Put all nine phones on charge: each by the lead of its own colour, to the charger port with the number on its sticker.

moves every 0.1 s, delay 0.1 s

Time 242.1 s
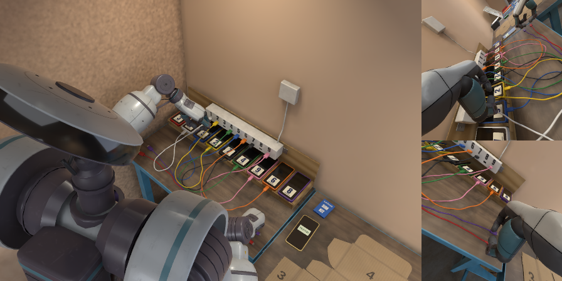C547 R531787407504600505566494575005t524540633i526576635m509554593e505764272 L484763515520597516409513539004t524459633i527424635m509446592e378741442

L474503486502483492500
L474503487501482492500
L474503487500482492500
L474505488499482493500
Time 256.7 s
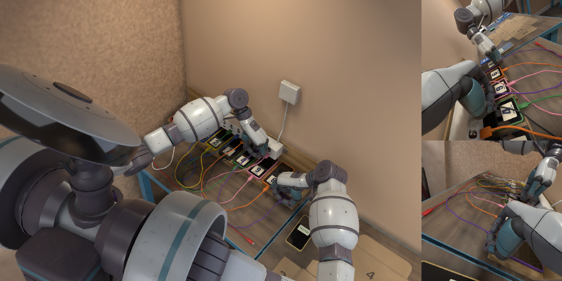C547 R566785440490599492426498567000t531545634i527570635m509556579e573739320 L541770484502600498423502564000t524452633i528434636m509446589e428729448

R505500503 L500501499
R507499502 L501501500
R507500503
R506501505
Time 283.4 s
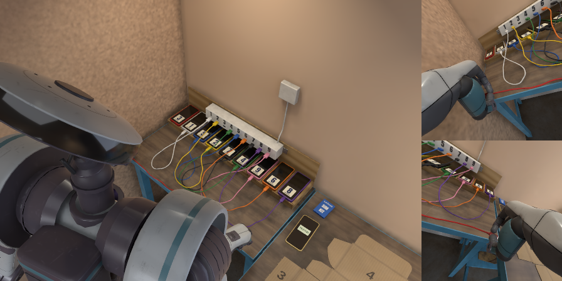C547 R519783393514598514582480554000t524545633i527571636m509555584e486756256 L413783492513598515453519414000t524452633i528433635m509446588e338760366

R500500487t502514492i503485491m500500499 L500501487 B512506500
R500500486500500499500 L500500486 B513506500
R500500487t502515492m500500499e503490485 L500501486 B512505500
R500500488 L500501489 B510505500
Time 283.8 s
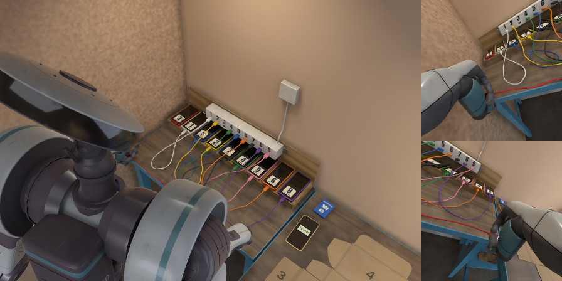C547 R519783393515598514582480554000t524545633i527571636m509555583e486751255 L412784492513598515453519414000t524452633i528433635m509446588e337760366

R501500491t502516491i503484490m500500499 L501500491 B508504500
R500500494 L500499494 B505502500
Rt502517490i502483489m500500499
hold
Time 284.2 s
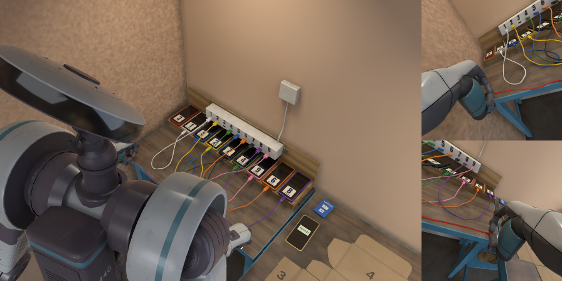C547 R519783393515598514582480554000t523545633i534569635m509555582e487748255 L412784492513598514453519414000t524452633i528433635m509446588e337760366

Rt504518490i499483489m500501499
Rt505519489i504482488m500501499
R500500500
Rt505520488i504481487m500500499
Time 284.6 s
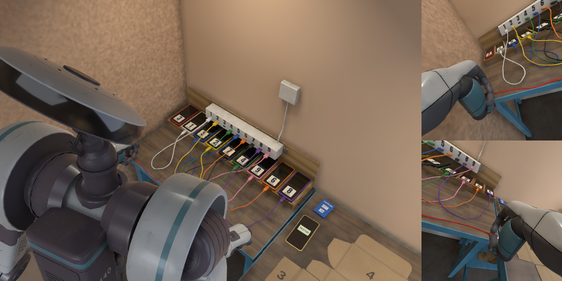C547 R519783393515598514582480554000t523545633i528571636m509556581e487748254 L413784492513598515453519414000t524452633i528433635m509446588e337760366

hold
hold
Rt506521487i505479486m500500499
R499497507501497499500 L502497503501501499500
R497493519502493498500t506522487m500500499 L507493507502503498500
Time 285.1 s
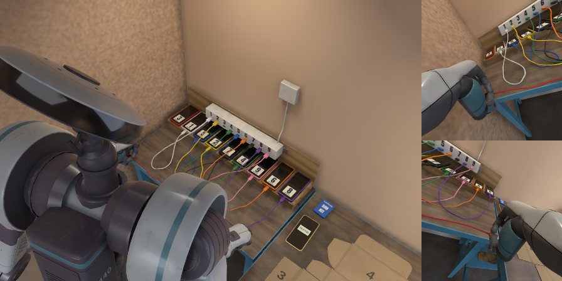C547 R519783393515598514582480554000t522545633i527571636m509555580e487748254 L413784492513598515453519414000t524452633i528433635m509446588e337760366

R495488533504488497500 L512489513504504497500
R494484542505485496500e533516523 L516486517505505496500
R494482547506482496500 L515485517505506496500
R494482548506481496500 L512487513505505497500
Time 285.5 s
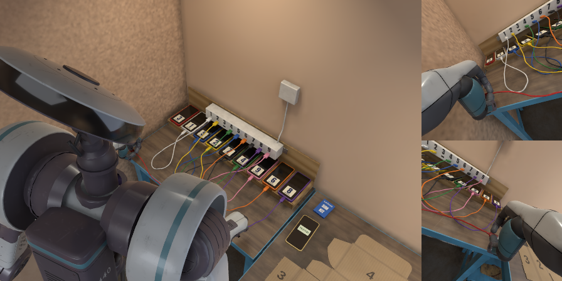C547 R517778405517596521571473565000t522545633i527571636m509555579e495753261 L417779497517597519449525418000t524452633i528433635m509446588e336760372

R492482549506481496500 L508492508503503498500
R490483550506481496500e543512538 L504497503501501498500
R486485551505481496500e543511544
R481488552502481497500e541511550
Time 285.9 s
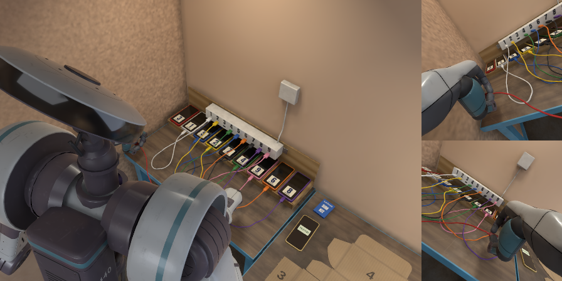C547 R514771426517593533549463579000t522545633i527571636m509555579e512759276 L421775501521595522446530422000t524452633i528433635m509446588e336759377

R476491552500481498500
R472495551497481499500
R469499549495482500500 L499501500
R468499549495482500500
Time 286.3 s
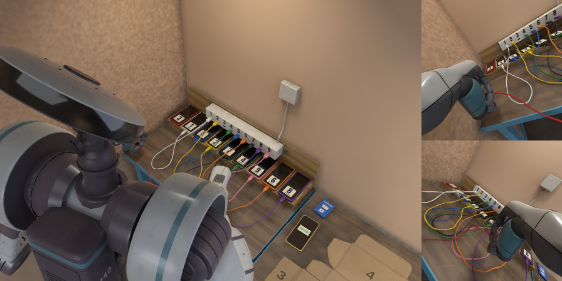C547 R504767447512593536525462589000t522545633i527571636m509555579e526764300 L421775501522595522446531421000t524452633i528433635m509446588e336759376

R467499548495482500500
R467499549495482500500 Lm500500499
R467499549495483499500e512494568 Lm500500498
R467499549495483499500 Lm500500498
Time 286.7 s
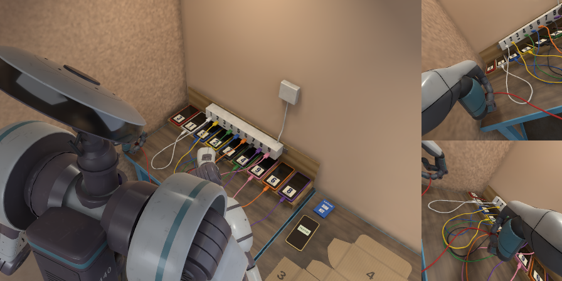C547 R490767468506595531501469595000t522545633i527571636m509555579e532766328 L421775501522595522446531421000t524452633i528433635m509446588e336759376

R466499549495482500500 Lm500500498
R466499549494482500500
R466499549494483500500
R466499548495483500500
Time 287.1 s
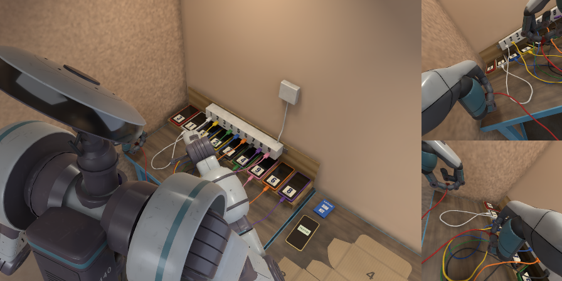C547 R477767488502597523477478595000t522545633i527571636m509555579e535761357 L421775501522595522446531421000t524452633i528433635m509446586e336759376

R466499548495482500500
R466499549495482499500
R465499549495483499500
R465500548495483500500
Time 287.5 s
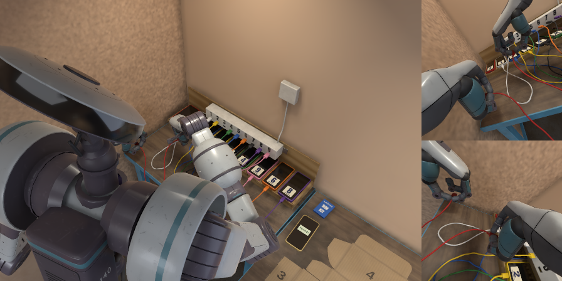C547 R463768508500599515453487587000t522545633i527571636m509555579e531751384 L421775501522595522446531421000t524452633i528433635m509446586e336759376

R465500548495483500500
R466501547495483500500
R472509543494485501500e479456553
R484522538494489504500e489454546
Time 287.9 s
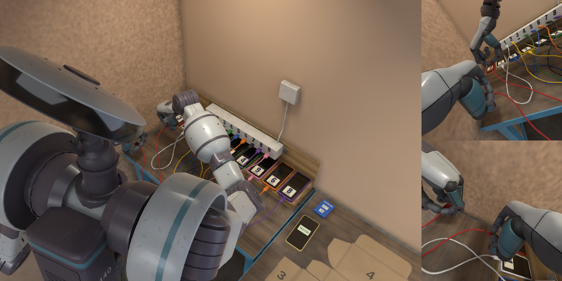C547 R449768528500600506433495574000t522545633i527571636m509555579e520737409 L421775501522595522446531421000t524452633i528433635m509446586e336759376

R498532531494494506500t507523486m500500499e493461534
R508536522494498507500e491472523
R512531515495500506500e492480516
R511520511e494485512
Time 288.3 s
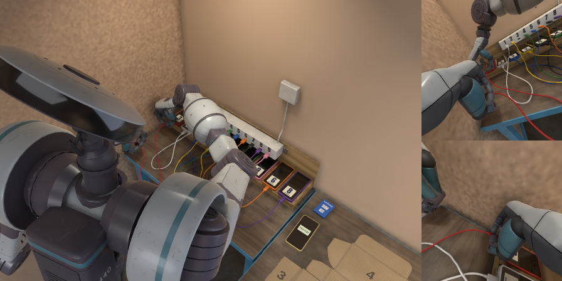C547 R447780541494600496426498567000t522545633i527571636m509556579e515720425 L421776501522595522446531421000t524452633i528433635m509446586e336759376

R507510508e497490507
R503503504500500501500e499495504
hold
hold
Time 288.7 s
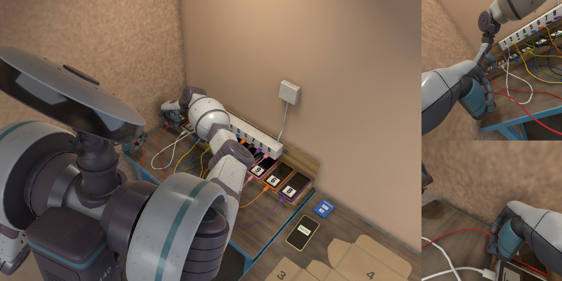C547 R450785544490599493426497567000t522545633i527571636m509555578e513715428 L421775501522595522446531422000t524452633i528433635m509446586e336759376

R500499500
hold
hold
hold
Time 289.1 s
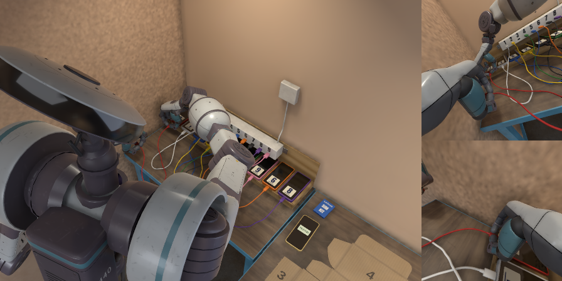C547 R451786544490599493426497567000t522545633i527571636m509555578e513715428 L421775501522595522446531422000t524452633i528433635m509446586e336759376

R502500501
R503501501e503496502
R503501501e504493503
R503500502e503493503
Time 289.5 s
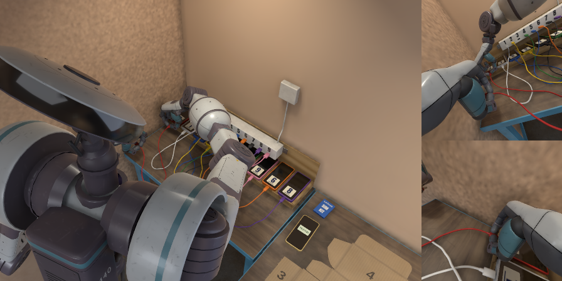C547 R451786544490599493426497567000t522545633i527571636m509555578e514715429 L421775501522595522446531422000t524452633i528433635m509446586e336759376

R503499502e503494503
Re503495502
R501500501
R500500502e501494503
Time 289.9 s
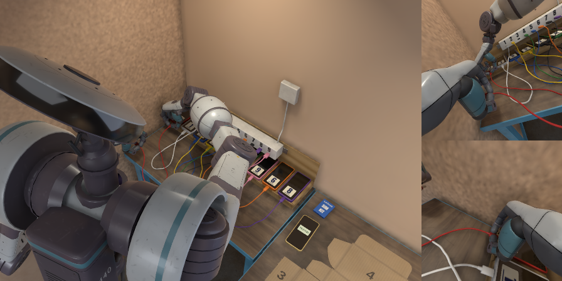C547 R452786545490599493426497567000t522545633i527571636m509555578e515712430 L421775501522595522446531422000t524452633i528433635m509446586e336759376

Re500494504
R500501502
Re501495502
R501500500
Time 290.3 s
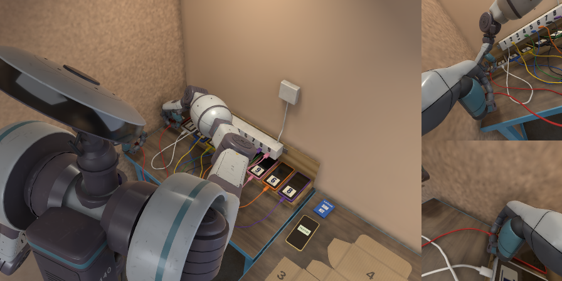C547 R452786546490599493426497567000t523545633i527571636m509555578e515710431 L421775501522595522446531422000t524452633i528433635m509446586e336759376

R503498499e507494502
Re506493502
R502499501
R501501502
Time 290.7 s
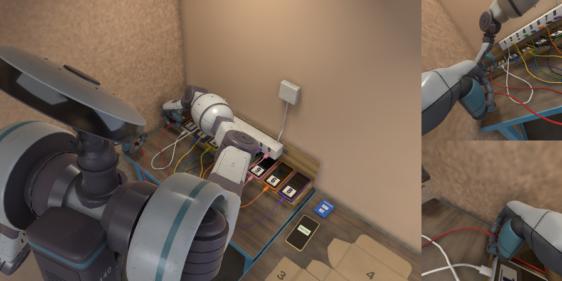C547 R453786546490599493426497567000t523545633i527571636m509555578e517707432 L421775501522595522446531422000t524452633i528433635m509446586e336759376

Re498496503
R502499503
Rt507523487
hold
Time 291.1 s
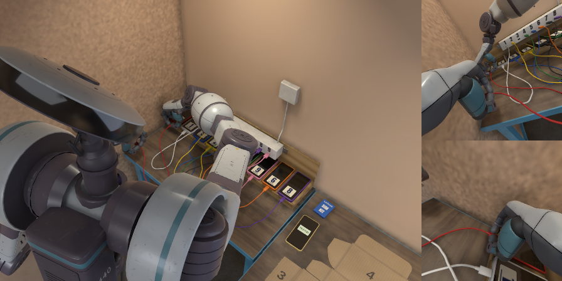C547 R453786546490599493426497567000t524545633i527570636m509555578e517706432 L421775501522595522446531422000t524452633i528433635m509446586e336759376

hold
R502499502
R503499503
R504500503
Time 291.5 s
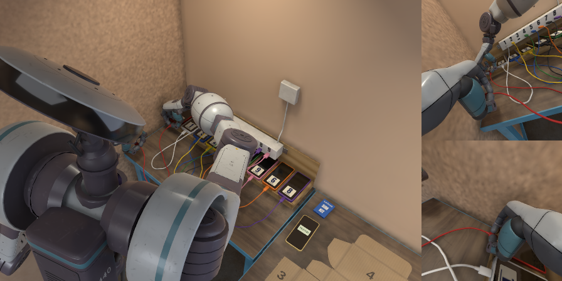C547 R453786546490599493426497567000t524545634i527570636m509555578e516706433 L421775501522595522446531422000t524452633i528433635m509446586e336759376

R505500502
R504500502
R504500503
R505500503
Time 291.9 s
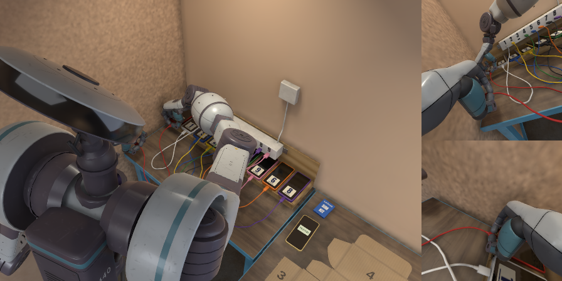C547 R453786547490599493426497567000t526545634i527571636m509555578e516706433 L421775501522595522446531422000t524452633i528433635m509446586e336759376

R506500503
R506500503
R506500504
hold
